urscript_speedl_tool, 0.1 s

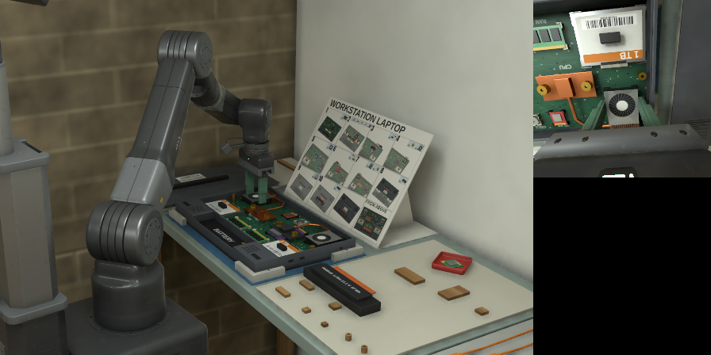R -23 791 2039, 0 100 0, -51 0 86, 55. Base. Camera 827, 0 34 94, 100 -1 0

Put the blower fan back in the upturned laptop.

speedl(in_tool([0.001, -0.002, -0.012, 0.00, 0.00, 0.00]), a=5)
rq_move(151)
set_base([0.000, 0.000, 0.00])
